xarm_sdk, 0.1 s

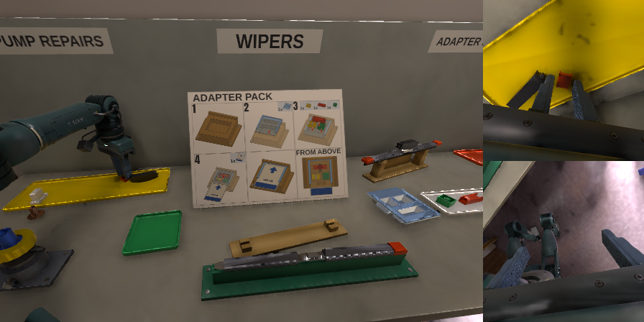R 285 -304 260, 0 0 -100, 0 -100 0, 110. L 474 602 29, 1 0 -100, 10 100 0, 28. Base. Head 24 29. Camera 112 37 385, 80 36 -49, 41 -91 0
right.set_servo_cartesian([285.2, -303.7, 259.9, -180.0, 0.0, -0.1])
right.set_gripper_position(850)
left.set_servo_cartesian([474.5, 601.9, 29.1, 179.8, 0.6, 174.3])
left.set_gripper_position(219)
base.move(0.0, 0.0, 0.0)
head.move(24.1, 29.1)

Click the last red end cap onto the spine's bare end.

left.set_servo_cartesian([475.4, 602.3, 22.1, 179.8, 0.5, 174.1])
base.move(-0.1, 0.2, 0.0)
